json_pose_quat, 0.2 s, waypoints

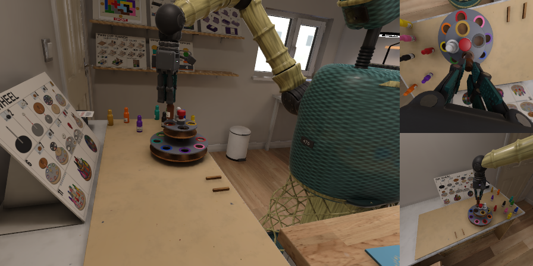R 713 -148 1101, 0 0 -100, 51 86 0, 16. Camera 882 577 1282, -36 -86 -38, -93 35 9
{"arm": {"position": [0.713, -0.148, 1.101], "rotation": [0.001, 0.262, 0.965, -0.002], "gripper": 0.016}}

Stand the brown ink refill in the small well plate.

{"arm": {"position": [0.713, -0.147, 1.092], "rotation": [0.000, 0.262, 0.965, -0.001], "gripper": 0.009}}
